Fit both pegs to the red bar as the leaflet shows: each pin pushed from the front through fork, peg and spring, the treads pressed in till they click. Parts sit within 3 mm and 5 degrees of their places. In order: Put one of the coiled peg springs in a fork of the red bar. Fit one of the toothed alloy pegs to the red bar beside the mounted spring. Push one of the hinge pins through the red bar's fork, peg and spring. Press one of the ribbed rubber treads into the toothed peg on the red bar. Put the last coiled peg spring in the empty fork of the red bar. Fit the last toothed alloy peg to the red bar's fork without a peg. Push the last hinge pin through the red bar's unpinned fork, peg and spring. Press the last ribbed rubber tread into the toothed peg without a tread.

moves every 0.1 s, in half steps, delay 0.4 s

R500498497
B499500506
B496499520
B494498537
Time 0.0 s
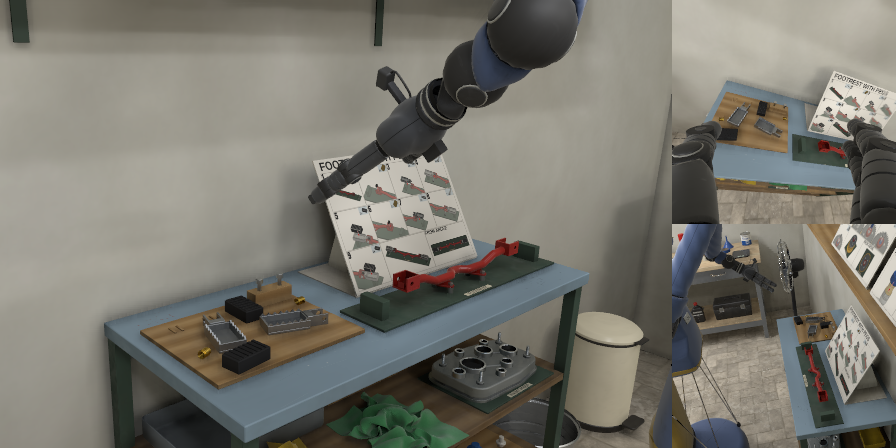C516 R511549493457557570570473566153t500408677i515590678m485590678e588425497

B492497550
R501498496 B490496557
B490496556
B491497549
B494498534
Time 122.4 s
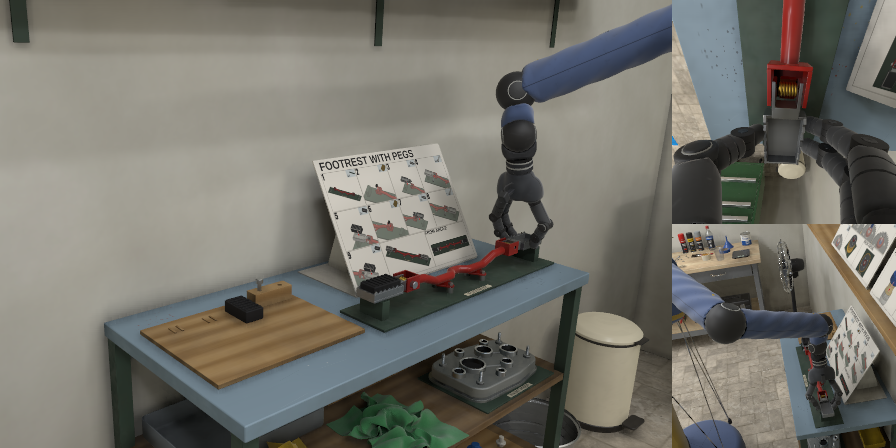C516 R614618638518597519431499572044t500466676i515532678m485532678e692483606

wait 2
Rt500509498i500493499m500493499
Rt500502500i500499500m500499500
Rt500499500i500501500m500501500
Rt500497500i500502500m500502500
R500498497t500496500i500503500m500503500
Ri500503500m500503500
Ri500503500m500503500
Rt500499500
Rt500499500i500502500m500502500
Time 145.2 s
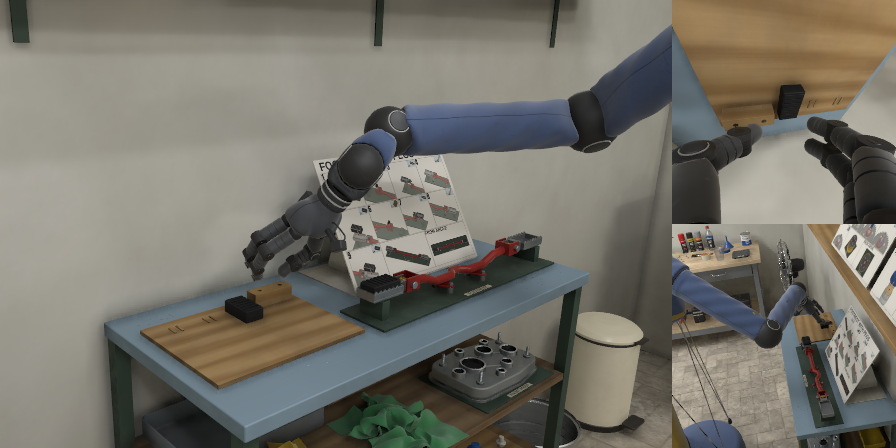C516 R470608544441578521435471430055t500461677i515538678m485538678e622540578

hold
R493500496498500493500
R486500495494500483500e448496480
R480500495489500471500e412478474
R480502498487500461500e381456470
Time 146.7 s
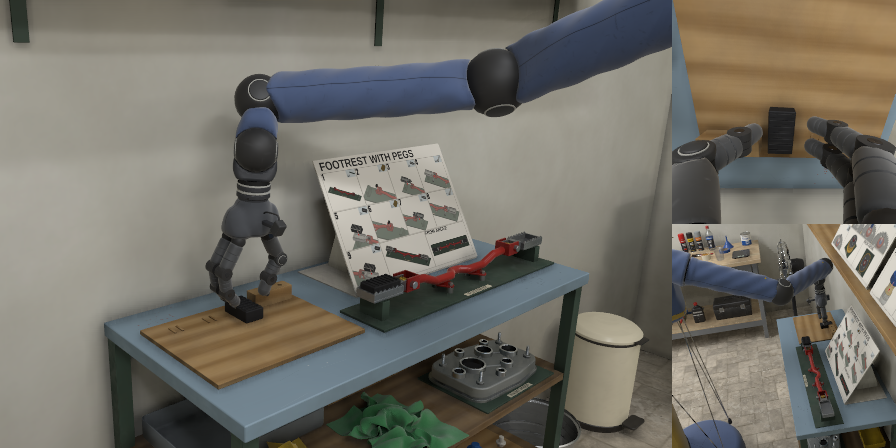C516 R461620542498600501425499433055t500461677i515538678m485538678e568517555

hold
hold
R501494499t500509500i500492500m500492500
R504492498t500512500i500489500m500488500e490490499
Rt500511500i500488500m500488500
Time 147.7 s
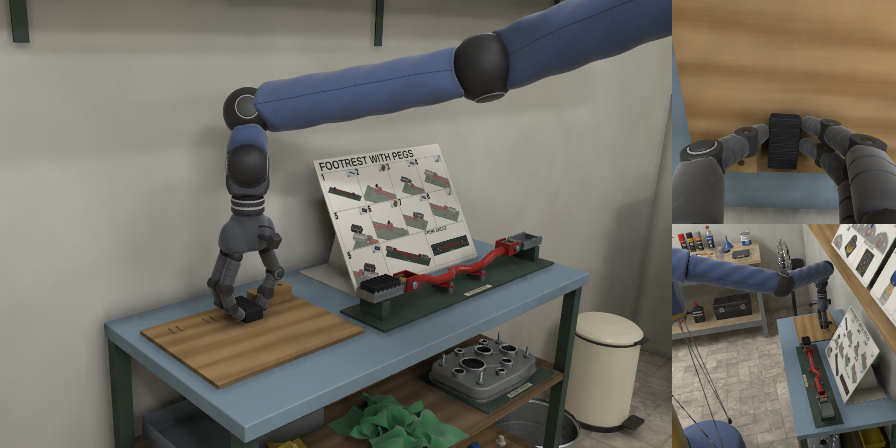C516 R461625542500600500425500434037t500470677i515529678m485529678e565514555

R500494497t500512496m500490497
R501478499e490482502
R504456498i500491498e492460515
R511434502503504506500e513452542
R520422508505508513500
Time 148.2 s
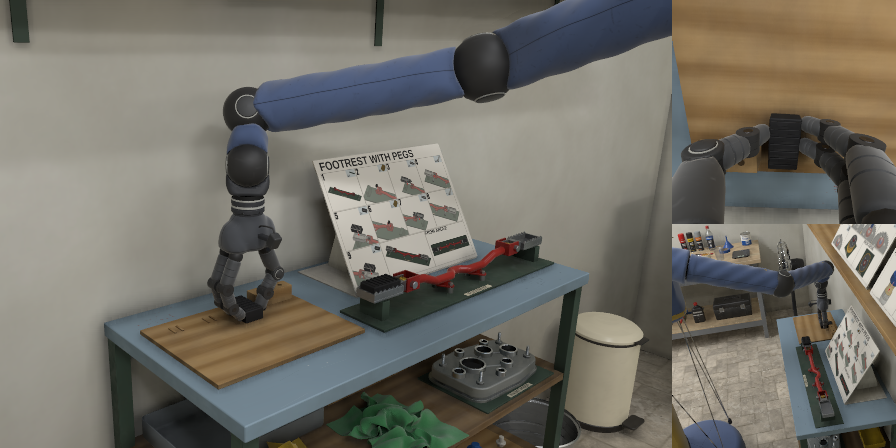C516 R461625542500600500425500434035t500472676i515529678m485529678e565514555

R533428514507510522500
R539438519510510531500
R548448519511510535500e615516578
R555454523515512540500e636540570
R564460531515516543500e652542568
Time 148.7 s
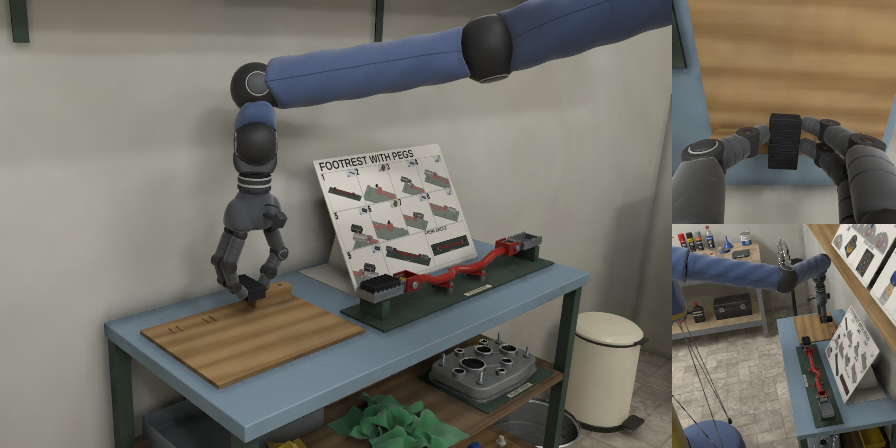C516 R464610544492600504423497437035t500472676i515529678m485529678e576505571

R577466540513518542500
R590470547510520536500
R602482555502524524500
R605492560496526510500e618492537
R605498563493528505500e599482528
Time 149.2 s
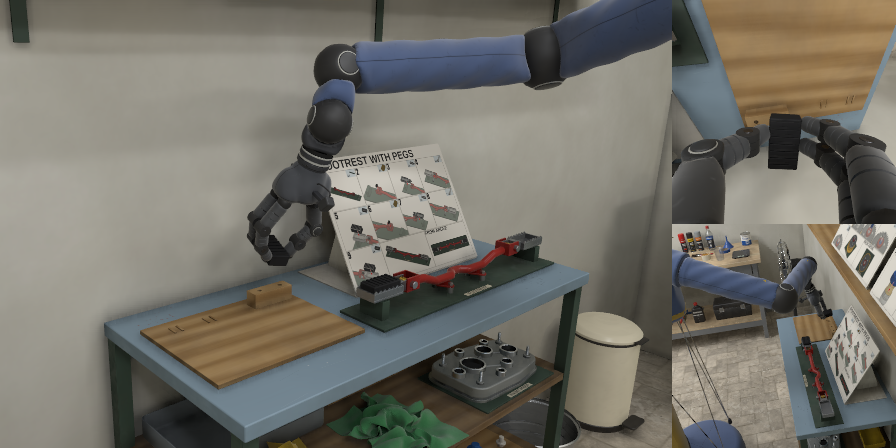C516 R478597552459589519421475445035t500472676i515529678m485529678e613512591

R602498561492530503500e597482524
R605498560492530503500e596478520
R605498560492532503500
R605498560492532503500
R602496561494532503500
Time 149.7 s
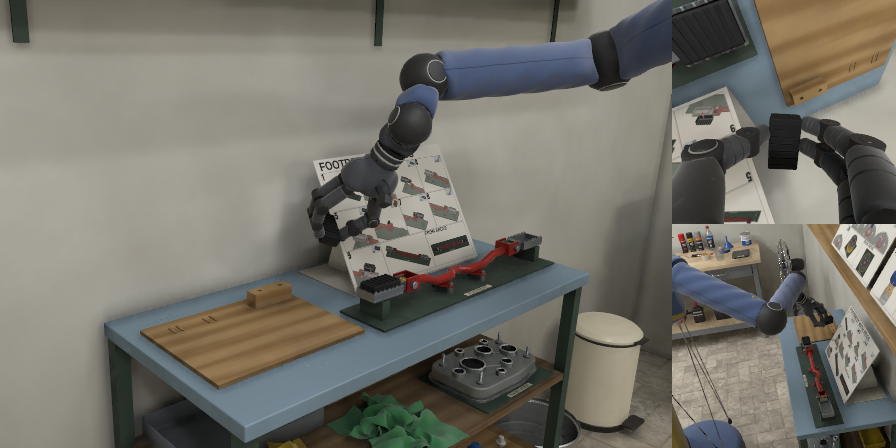C516 R502594568451582529415463463035t500472676i515529678m485529678e639510599

R603498559494532503500
R603498559493532505500e589458506
R602496561493532505500
R602494561496532504500
R602498558496530504500
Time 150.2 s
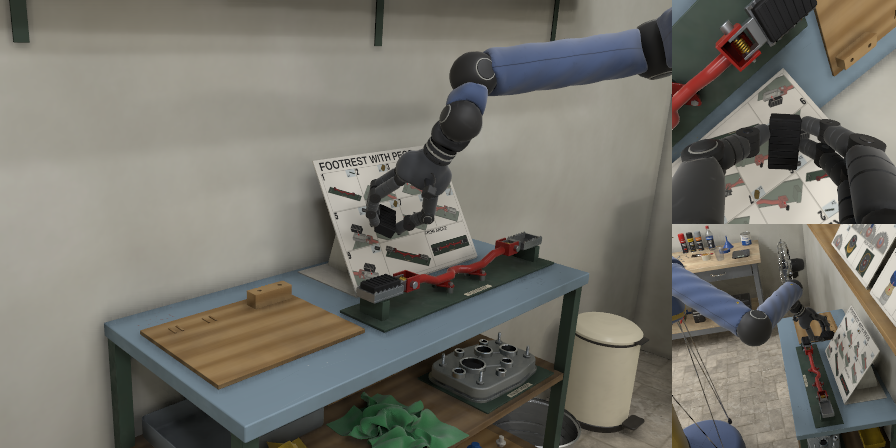C516 R534594587459583537410457496035t500472676i515529678m485529678e670502604

R603496559496530504500
R605496560497530503500
R602498561496530502500
R600502559489528498500
R595504559480524492500
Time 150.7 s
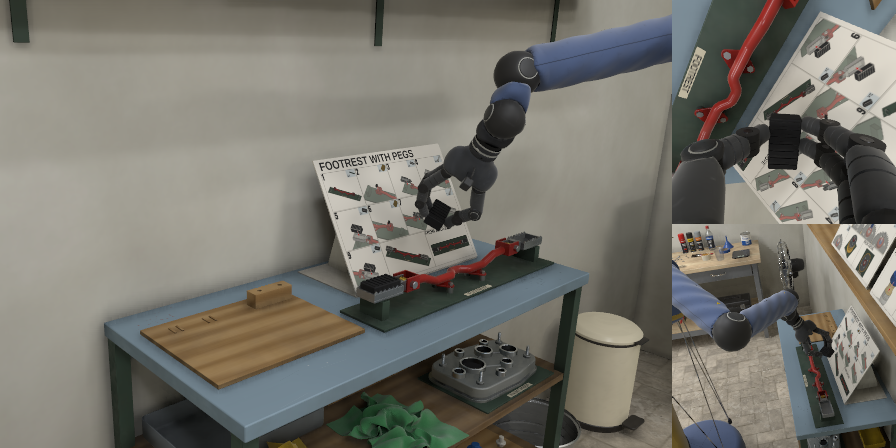C516 R563594605467584544415453525035t500472676i515529678m485529678e694490604

R586508557470520486500
R577512552460518482500
R573516548452518481500
R569518546454516482500
R561522540464512486500
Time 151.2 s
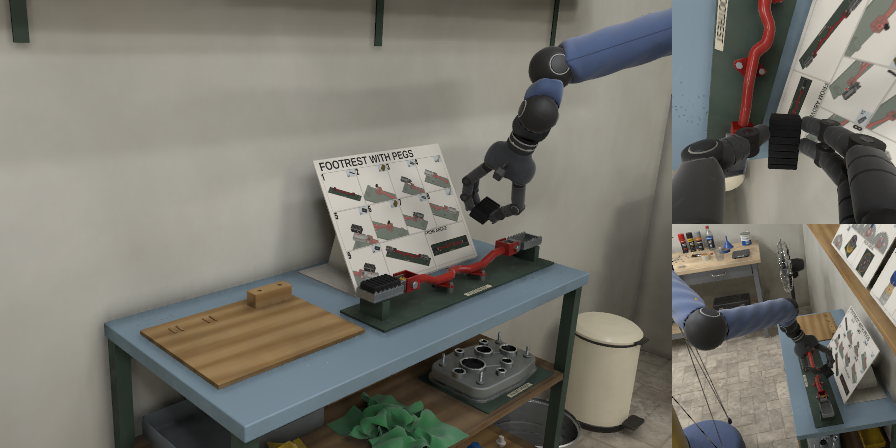C516 R591596623480590540424460551035t500472676i515529678m485529678e710478602

R552526532474510490500e486510503
R536524520486508495500e486510503
R519520509494504497500e490510502
R507510501e489506503
Re493506502
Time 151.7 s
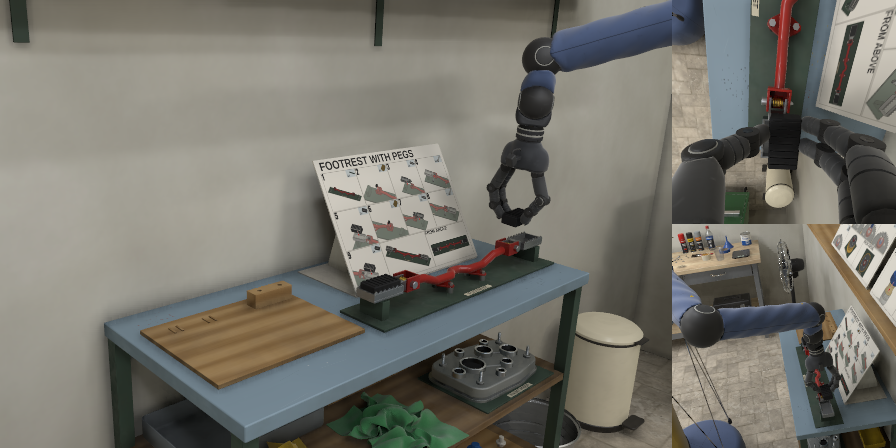C516 R610603635498600505429495571035t500472676i515529678m485529678e709477603

R500494497
hold
R500498497
R501502496503500500500
R503506494506500500500
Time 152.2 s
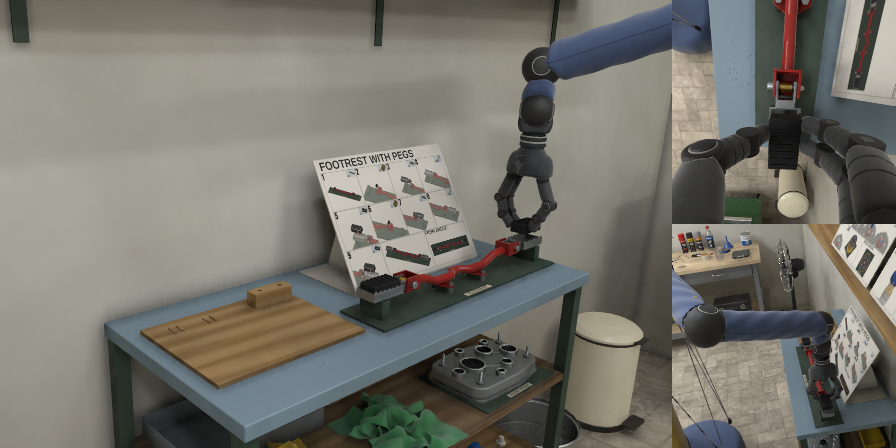C516 R614607638499600500431500573035t500472676i515529678m485529678e708478603

R501506496504498501500
R501504499
R503506497
R501508496
R500506497
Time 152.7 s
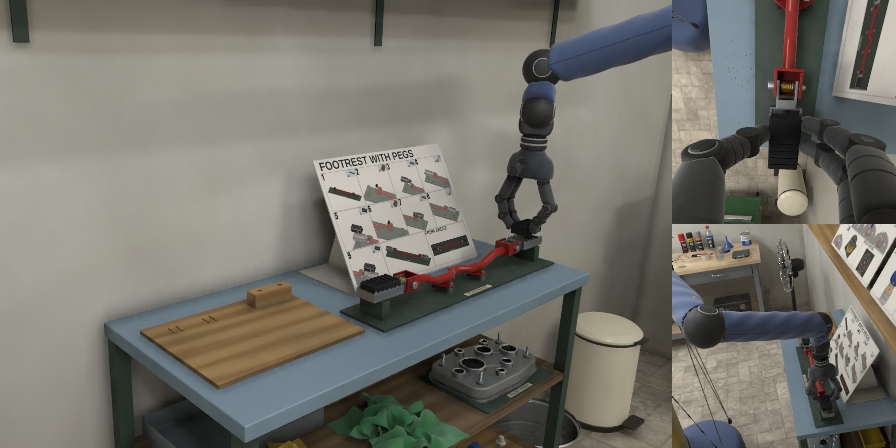C516 R614608637500600502431498573035t500472676i515529678m485529678e708478603

R500506497
R501504496
R501504496
R500504497
R500506497
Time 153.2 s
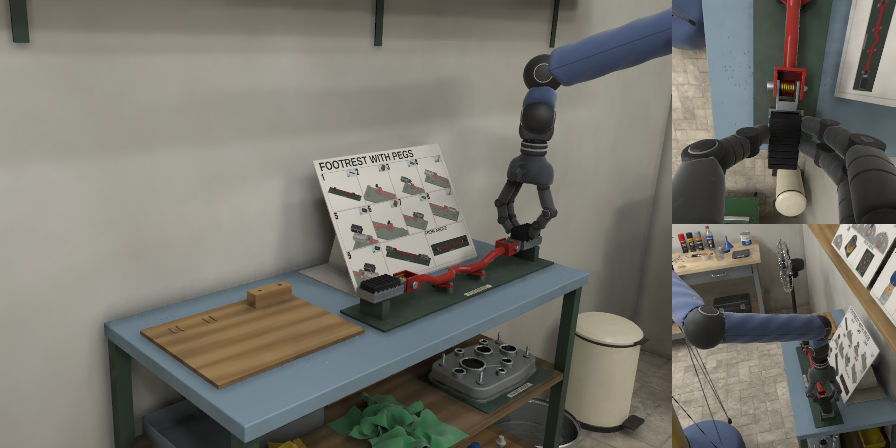C516 R614611637499600502431498572035t500472676i515529678m485529678e707479603

hold
hold
hold
R503498497t500508498i500493498m500492498
Rt500503499i500497499m500497499
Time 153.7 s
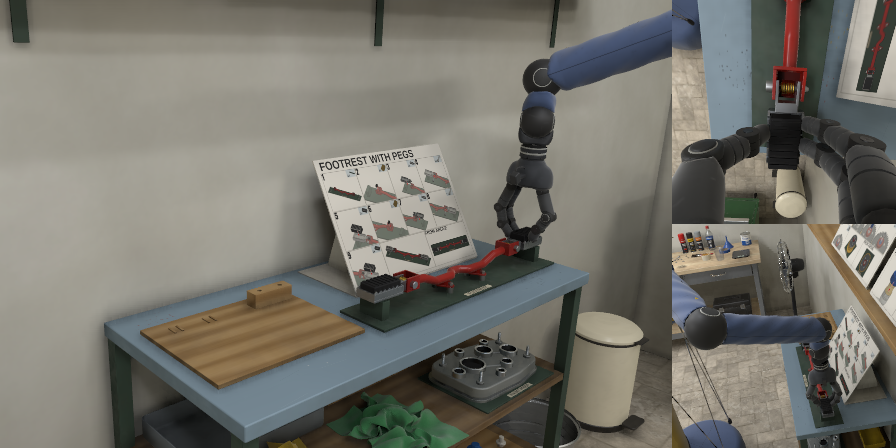C516 R614614637499600502431498572035t500472676i515529678m485529678e707480603

Rt500499500i500501500m500501500
Rt500498500i500502500m500502500
Rt500497500i500503500m500503500
Rt500497500i500503500m500503500
Ri500503500
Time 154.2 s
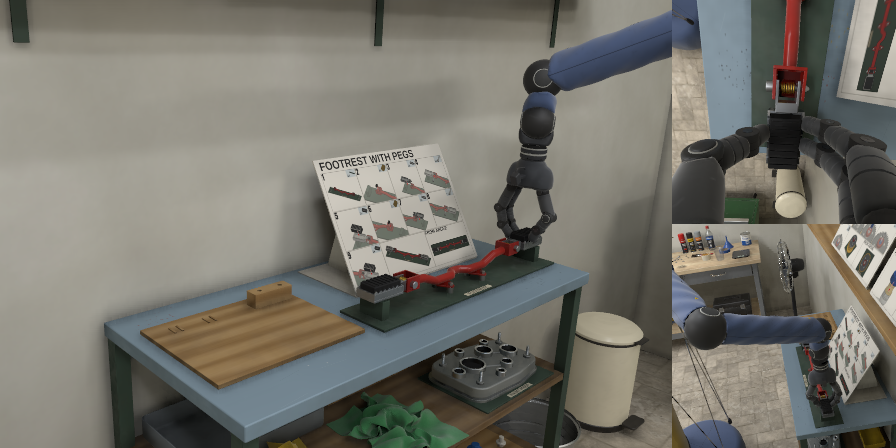C516 R614613637499600502431498572037t500471677i515530678m485530678e707480603

hold
R500494497t500498500i500499500m500499500
R500486497i500499500m500499500
R501478496
R505472494t500499500
R512472492
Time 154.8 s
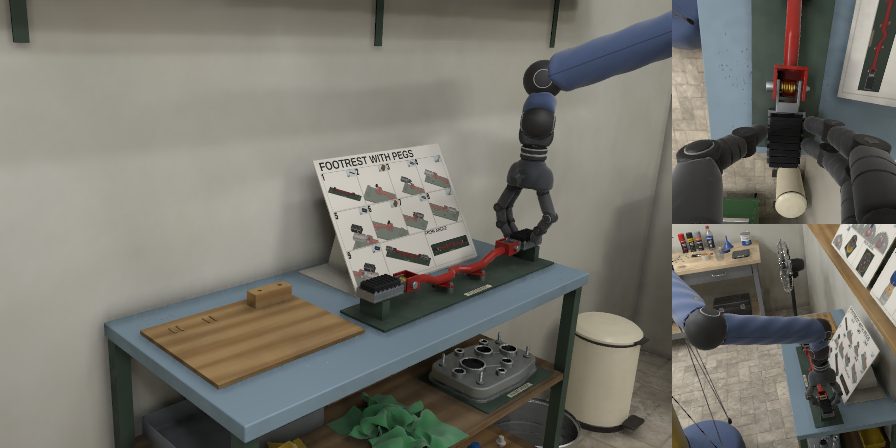C516 R614614637499600502431498572045t500467677i515534678m485534678e707480603

R524480489
R532490483
R532498483
R525502488
R515506492m500501500
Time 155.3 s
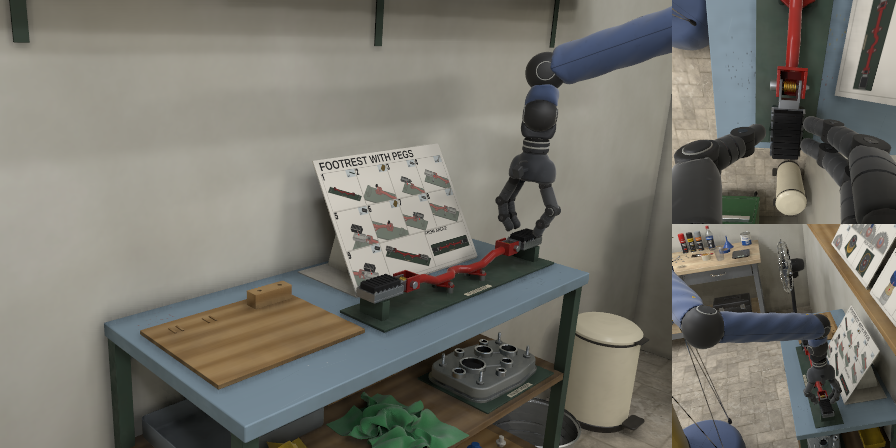C516 R616609637499600502431498572046t500465677i515534678m485533678e710477602

R505510494
R501512496
R500510497
R503510497
Ri500501501
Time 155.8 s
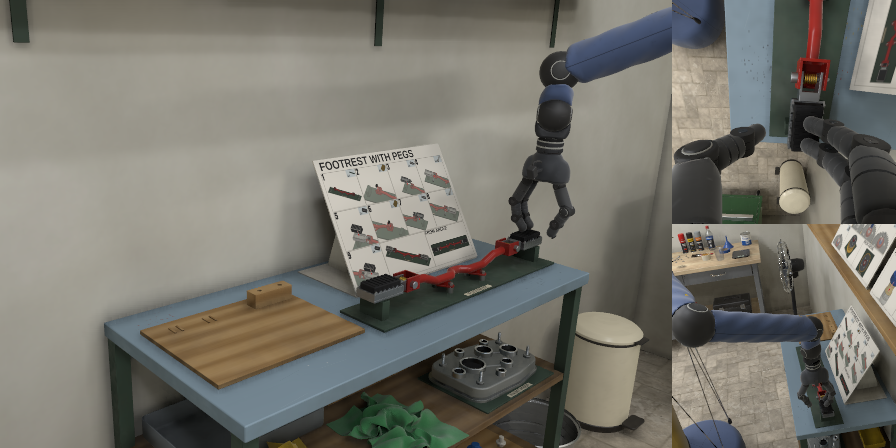C516 R622609634499600502431498572046t500465677i515534678m485533678e714474601

hold
Ri500501502
Rm500502502
Ri500502502
Rm500503502
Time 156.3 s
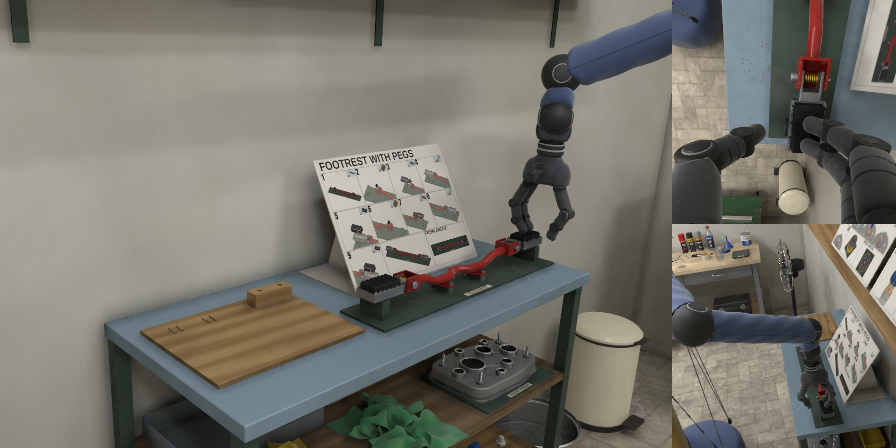C516 R622610634498600503431496572045t500465677i515533677m485532677e715473601

Rt500499500i500503502m500504502
R503500494t500491500i500513502m500513502
R503484494t500488500i500519501m500519501
R503460494504502498500i500519501m500520500
R508438488513500501500i500507499m500507499
R517430475526500505500i500498499m500498499
R525434466537500507500i500495499m500495499
